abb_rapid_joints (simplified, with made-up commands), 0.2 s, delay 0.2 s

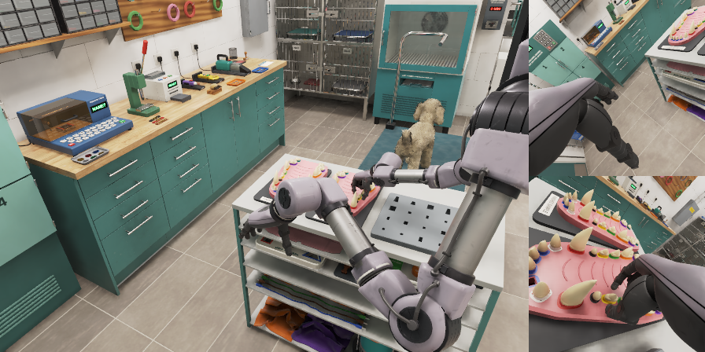R joints 19 -3 50 -22 -33 31, 582 -260 52, 4 2 -100, 96 -28 4, 16, tips 15 25 124, 22 68 126, 5 43 74, -11 40 66, -27 38 59. L joints -6 35 124 25 -76 19, 445 380 298, 0 0 -100, -100 0 0, 96, tips 15 12 123, 26 -105 124, 5 -106 125, -16 -106 122, -40 -102 103. Torso joints 702. Base. Camera -77 859 922, 64 -57 -52, -69 -72 -5
T_ROB_R: MoveAbsJ [19.2,-3.3,50.3,-22.1,-33.0,31.3], v10, fine, tool0;
T_ROB_R: g_MoveTo 16.0;
T_ROB_R: Set_thumb [15.1,24.9,124.2];
T_ROB_R: Set_index [22.4,68.2,125.8];
T_ROB_R: Set_middle [5.0,43.4,74.2];
T_ROB_R: Set_ring [-11.3,39.9,66.1];
T_ROB_R: Set_little [-27.1,37.7,59.3];
T_ROB_L: MoveAbsJ [-6.4,35.0,123.8,25.4,-76.1,19.2], v10, fine, tool0;
T_ROB_L: g_MoveTo 96.0;
T_ROB_L: Set_thumb [15.0,12.0,123.1];
T_ROB_L: Set_index [25.9,-105.4,124.4];
T_ROB_L: Set_middle [5.0,-106.2,125.3];
T_ROB_L: Set_ring [-16.1,-106.3,121.7];
T_ROB_L: Set_little [-39.7,-102.0,103.2];
Set_torso [702.4];
Set_base [0.0,0.0,0.0];

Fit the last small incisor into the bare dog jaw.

T_ROB_R: MoveAbsJ [16.4,-3.8,63.6,-18.1,-42.9,25.6], v300, fine, tool0;
T_ROB_R: Set_thumb [15.0,24.2,124.7];
T_ROB_R: Set_index [21.9,68.2,125.8];
T_ROB_R: Set_middle [5.0,43.5,74.3];
T_ROB_R: Set_ring [-11.3,39.9,66.2];
T_ROB_R: Set_little [-27.3,37.7,59.4];
